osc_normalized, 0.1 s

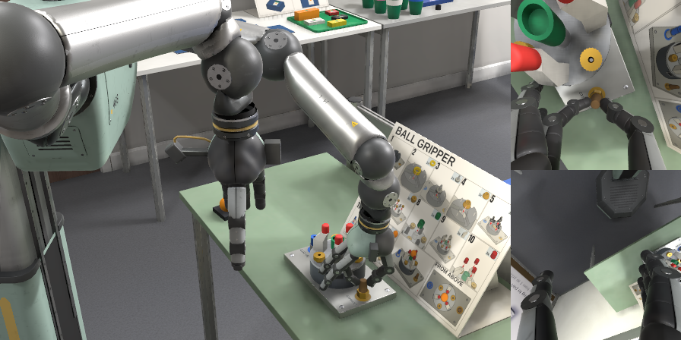R 361 -303 396, 0 0 -100, 0 100 0, 126, tips 0 -75 145, 23 74 147, 0 74 147, -23 74 147. L 572 18 60, -7 14 -99, 100 0 -8, 11, tips 0 14 144, 23 -83 143, 0 -14 146, -23 -83 143. Base. Camera 440 -1092 897, -6 88 -46, 100 5 -4

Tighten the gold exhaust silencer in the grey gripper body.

[0.000, 0.000, 0.000, 0.000, 0.000, 0.000, -1.00, 0.000, 0.000, 0.000, 0.000, 0.000, 0.000, 0.000, 0.000, 0.000, 0.000, 0.000, 0.000, 0.000, 0.000, 0.000, 0.000, 0.000, 0.000, 0.81, 0.000, 0.000, 0.000, 0.000, 0.000, 0.000, 0.000, 0.000, 0.000, 0.000, 0.000, 0.000, 0.000, 0.000, 0.000]
